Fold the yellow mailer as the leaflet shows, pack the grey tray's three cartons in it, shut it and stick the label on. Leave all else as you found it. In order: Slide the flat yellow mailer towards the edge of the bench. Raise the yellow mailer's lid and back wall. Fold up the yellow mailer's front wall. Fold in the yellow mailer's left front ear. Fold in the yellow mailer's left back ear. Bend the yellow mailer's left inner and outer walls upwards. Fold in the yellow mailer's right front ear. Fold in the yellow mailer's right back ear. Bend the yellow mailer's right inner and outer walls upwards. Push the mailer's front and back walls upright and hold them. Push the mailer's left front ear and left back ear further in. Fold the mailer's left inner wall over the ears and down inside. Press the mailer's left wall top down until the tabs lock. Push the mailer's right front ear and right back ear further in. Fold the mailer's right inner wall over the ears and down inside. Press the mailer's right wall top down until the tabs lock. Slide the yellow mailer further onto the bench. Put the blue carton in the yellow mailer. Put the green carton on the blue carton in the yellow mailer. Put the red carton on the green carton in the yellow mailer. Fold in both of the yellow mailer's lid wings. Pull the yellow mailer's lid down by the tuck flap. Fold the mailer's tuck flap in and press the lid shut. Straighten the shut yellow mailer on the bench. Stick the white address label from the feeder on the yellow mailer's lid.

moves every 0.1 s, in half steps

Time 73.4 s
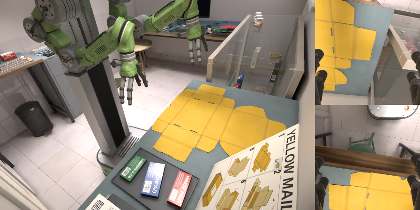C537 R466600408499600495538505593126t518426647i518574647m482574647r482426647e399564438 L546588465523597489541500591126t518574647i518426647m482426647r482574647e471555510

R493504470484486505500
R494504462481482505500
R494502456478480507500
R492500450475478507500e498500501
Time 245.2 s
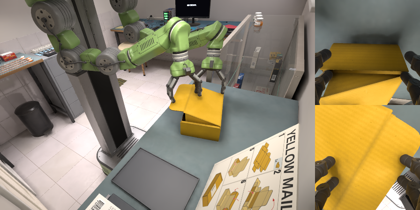C537 R519604401509598480402505478096t518444646i518556646m482556646r482444646e442569425 L551616427487592464594501467110t518563647i518437647m482435645r482563647e496576489

R496520501495502484500i500499501 Lm500502501
R492532503491500474500 Lm500502502
R491538502488500469500i500498501
R491540502487502467500m500498500 Lm500503503
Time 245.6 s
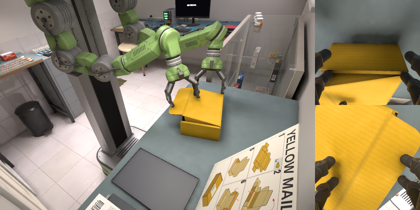C537 R518610401524594474404519478097t518444646i518557647m482557646r482444646e433579428 L551616427486592463594500467110t518563647i518437647m482435645r482563647e496577489

R493538500487502467500m500497500
R497532500487502467500m500497501 Lm500504503r500501500
R499524498487502470500i500498500
R502516499488502474500i500497500m500496501
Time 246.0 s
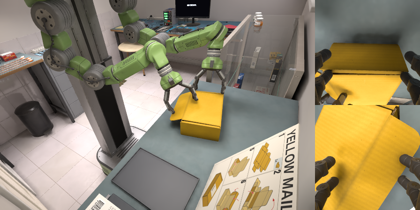C537 R518616401544583465410538477096t518444646i518556647m482557646r482444646e418590431 L551616427486592463594501466110t518563647i518437647m482435646r482563646e497576489

R503510498490502477500 Lm500505502
R503508498491502479500
R505508496491502479500m500496500
R506508498493502480500 L494534502
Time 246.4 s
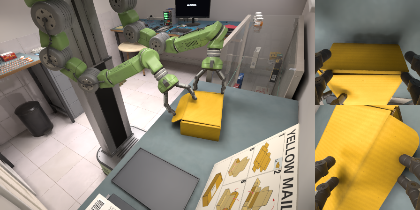C537 R518617401555572459417549476095t518444646i518555646m482557646r482444646e410594432 L551616427486592463594501466110t518563647i518437647m482436646r482564646e497576489

R508506497493502480500m500495501 Lm500505503
R509506496493502480500
R509504496493502478500i500498501
R509504496493502480500m500494501 Lm500506503r500500501
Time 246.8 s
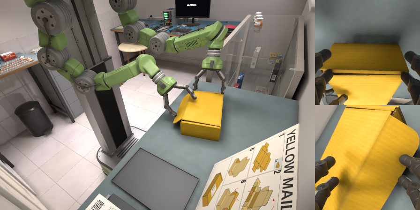C537 R518617401563562454423559474096t518444646i518556646m482558646r482444646e404596433 L551616427485592463594502466110t518563647i518437647m482436647r482564646e497576489

Rm500493501
Rm500492501e497514500 Lm500506502
hold
hold
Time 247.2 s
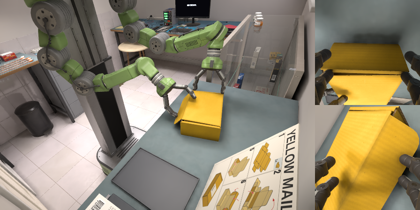C537 R519617401566558452426562473096t518444646i518556647m482558646r482444646e403598433 L551616427485592463594501467110t518563647i518437647m482436647r482564647e497576489

Rm500491501 Lm500506502
L494536502r500499500
L494542502
R508500494502500496500i500499500m500496500r500501500 L494548502
R506496491504502495500t500507501i500490501m500488501r500511501
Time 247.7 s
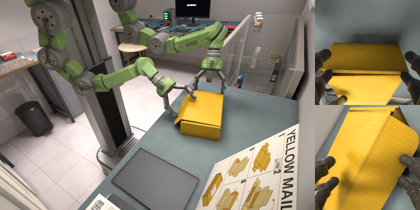C537 R519617401566558452426563474095t518445646i518556647m482558646r482445646e403598433 L551616427485591462594501467110t518563647i518437647m482435646r482563646e497576489

R506494488505502494500t500515501i500479500m500477501r500522500 Lm500508503
R509492488505502494500t500524499i500465497m500464498r500534497
R513488490502504493500t500518499i500470497
R514484492t500490500i500512500m500501500r500490500 Lm500509503r500497502
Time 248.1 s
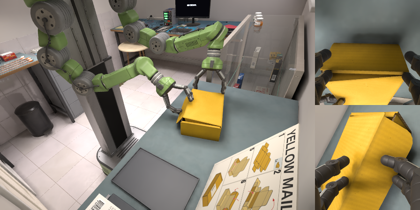C537 R519615399567556452428566477042t518467646i518525645m482548647r482461647e402597433 L551616427485591462594501466110t518563647i518437647m482435646r482566646e497576489

R514482492499504498500t500484500i500523501m500503499r500486499 Lr500496502
R514480492499504498500t500485500r500483499 Lr500495502
R516478491499504498500t500500499i500504499m500494499r500498499
R517476489500502500500t500499500i500502500m500495500r500501500 Lm500510504r500494502
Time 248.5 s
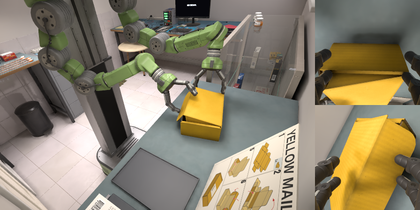C537 R520610399566555450428567479080t518452646i518548646m482554645r482449646e405597433 L551616427485591462594501466110t518563647i518437647m482435646r482565646e497576489

R519472488501502504500t500501500i500500501r500504501 Lm500511504
R520472490502502506500i500501500m500493501 Lr500493502
R520474490502504506500t500501500i500497500m500494501r500503500
R520476487501502504500t500507500i500489499m500486501r500511500e536496498 Lm500512504e480522503
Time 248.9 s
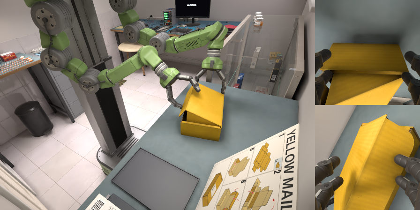C537 R523604398563559449425564481079t518452647i518547647m482553646r482452647e411595432 L551616427485591462594501466110t518563647i518437647m482435646r482565646e497576489

R519480488504500505500t500514499i500479498m500476500r500521498
R516486485516494505500t500522497i500468494m500464496r500532494 Lm500513504r500492503
R513494485528492501500i500476495m500469496r500524495
R511500484532496493500t500494501i500509502m500497500r500496501 Lm500514504
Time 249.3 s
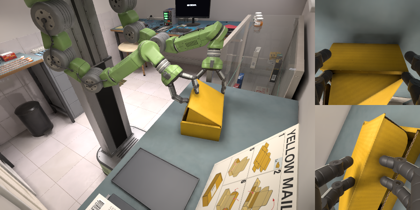C537 R525601396564565460425565487035t518473644i518524643m482524644r482474644e416593431 L551616427486591462594501466110t518563647i518437647m482435646r482565647e497576489

R508506481529504485500t500492502i500514503m500509502r500490502
R507510480530510480500i500517504m500513503r500487503 Lm500515504r500491502
R506512478531514478500t500503500i500505502m500501500r500500501
R507508480533512477500m500496500r500504500 Lr500490502
